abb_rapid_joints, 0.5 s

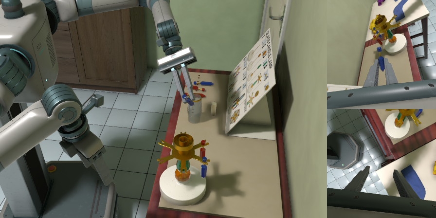R joints 115 95 -89 122 -74 102 -14, 387 -508 245, 14 15 -98, 71 -71 -1, 75. L joints 92 22 -92 103 77 -36 -13, 637 -154 214, 27 -76 -59, -91 0 -42, 17. Torso joints 645. Camera 592 -1168 988, -3 78 -63, 100 2 -2
T_ROB_R: MoveAbsJ [115.5,94.9,-88.7,122.1,-73.6,102.1,-14.1], vmax, fine, tool0;
T_ROB_R: g_MoveTo 75.3;
T_ROB_L: MoveAbsJ [92.4,22.2,-91.9,103.4,76.7,-36.1,-13.0], vmax, fine, tool0;
T_ROB_L: g_MoveTo 17.1;
Set_torso [645.0];

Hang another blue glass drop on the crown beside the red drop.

T_ROB_R: MoveAbsJ [115.4,95.0,-88.7,122.2,-73.7,102.1,-14.1], vmax, fine, tool0;
T_ROB_L: MoveAbsJ [67.9,15.6,-82.0,97.7,57.6,-19.2,8.3], vmax, fine, tool0;
T_ROB_L: g_MoveTo 13.4;
